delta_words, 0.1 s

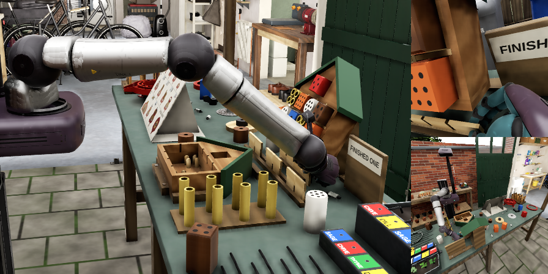R 293 517 1311, -28 58 77, 96 15 23, 2, tips 15 37 124, 23 53 124, 6 55 126, -10 40 64, -21 39 58. Base. Camera 561, 1 31 95, 100 -2 0

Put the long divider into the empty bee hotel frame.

R right 0 close 2t501514495i499496498m499492496r500500497l500500498 B500500500
